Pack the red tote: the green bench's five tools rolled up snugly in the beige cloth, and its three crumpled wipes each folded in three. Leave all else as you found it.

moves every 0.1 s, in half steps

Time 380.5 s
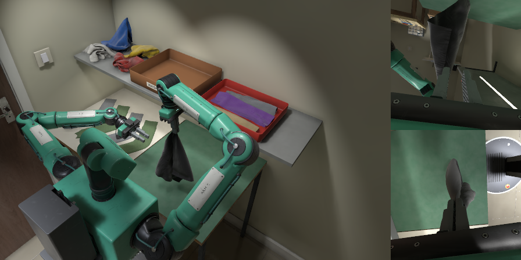C541 R484704481512599492443500418002e537662414 L447743510583520449552500585022e311729517

R492448510500504500500e462470497 L496496491498506499500
R492450510500506500500e464472496 L496494491498506499500
R494454510e463470492 L498494490500506498500
R496460507502504501500e470478495 L498496492500506498500
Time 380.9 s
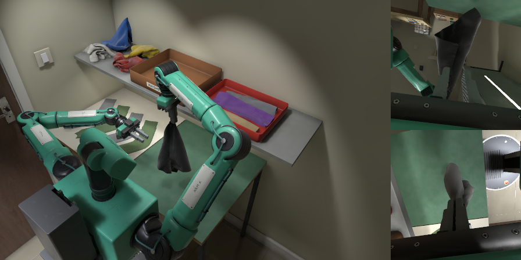C541 R482693484511599491440500420002e529655413 L447743508581518444556500583022e311729518

R499476502
L501498496
hold
hold
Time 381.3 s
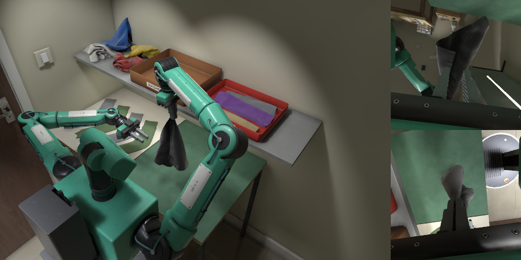C541 R482691485511599492439500421002e527654412 L446743508580517443558500582022e312729518

hold
R499498496
L501498498
R501498494 L503498497
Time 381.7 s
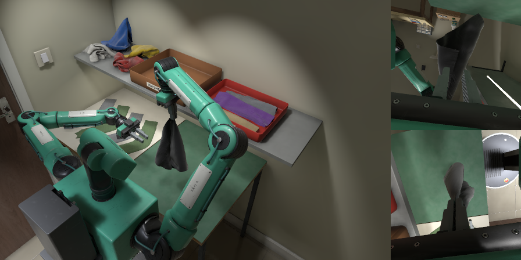C541 R482691485511599492439500421002e527654412 L446743508580517443558500582022e312729518

hold
hold
hold
hold
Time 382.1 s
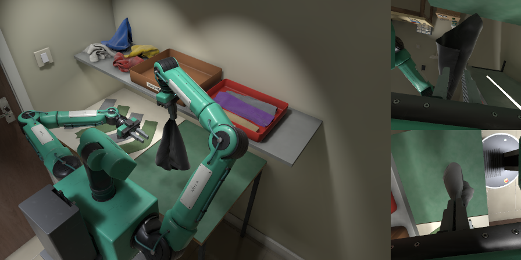C541 R482691484511599492439500421002e527654412 L447743508580517443558500582022e312729518

hold
hold
hold
hold
